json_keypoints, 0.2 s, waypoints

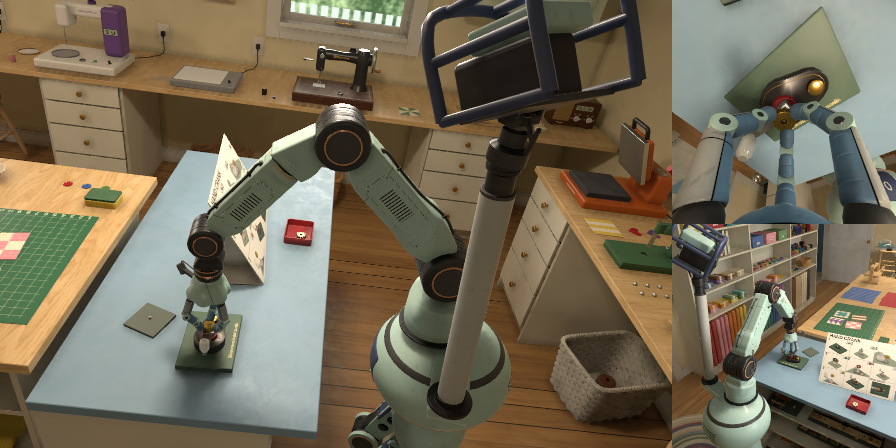R 475 142 82, 0 0 -100, -79 -62 0, 21, tips 0 -19 146, 18 6 146, -14 12 145. Base. Camera 76 924 958, 15 -82 -55, -96 -25 12
{"arm": {"points": [474.9, 142.8, 202.0, 491.4, 155.1, 82.0, 458.7, 129.6, 82.0], "thumb": [0.0, -18.7, 145.6], "index": [17.9, 5.9, 145.7], "middle": [-13.8, 12.4, 145.5]}, "base": [0.0, 0.0, 0.000]}

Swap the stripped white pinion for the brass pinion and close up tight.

{"arm": {"points": [474.7, 142.6, 202.4, 485.6, 150.3, 82.4, 464.4, 134.1, 82.5], "thumb": [0.0, -11.7, 142.6], "index": [5.7, 4.8, 140.7], "middle": [-7.1, 2.6, 140.5]}, "base": [-0.1, 0.0, 0.000]}
